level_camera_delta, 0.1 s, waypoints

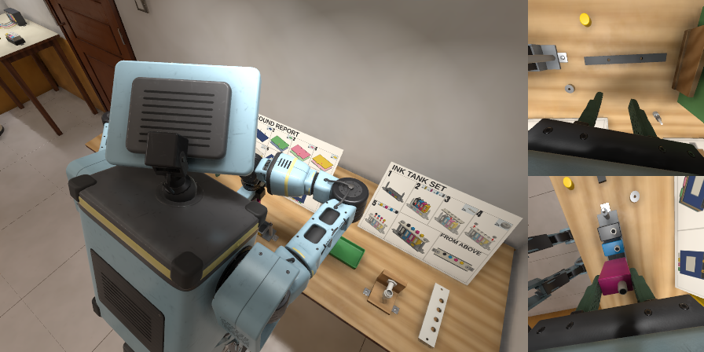R -43 871 580, 1 100 0, 57 -1 82, 47. L -222 925 791, 1 100 -1, -66 1 75, 46. Base. Camera 1037, 0 77 63, 100 1 0

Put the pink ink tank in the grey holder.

R500531502500501500483 L501501500500499500500 B500500500
